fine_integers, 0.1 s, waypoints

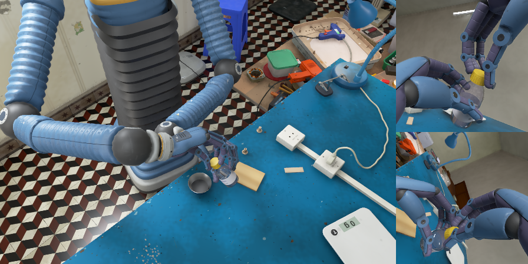R 830 -85 192, 32 46 -83, -15 89 43, 22, tips 15 23 145, 23 59 142, 6 61 142, -10 55 137. L 844 -61 140, 99 -1 -12, -9 -78 -62, 41, tips 15 -16 145, 22 -73 143, 5 -71 143, -11 -66 137. Camera 1230 -343 916, -54 29 -79, 47 88 0
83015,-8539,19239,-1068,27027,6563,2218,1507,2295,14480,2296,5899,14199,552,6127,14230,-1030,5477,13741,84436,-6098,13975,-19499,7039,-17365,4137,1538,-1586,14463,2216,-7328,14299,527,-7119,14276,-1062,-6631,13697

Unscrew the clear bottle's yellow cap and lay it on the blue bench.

83094,-8453,19144,-4305,26317,5805,688,1702,5761,14080,2011,3796,13306,580,4730,13638,-1030,5278,13742,84407,-6120,13998,-19635,8256,-17240,2553,1620,-3986,14523,2120,-5342,13726,611,-6226,14032,-1035,-6494,13623
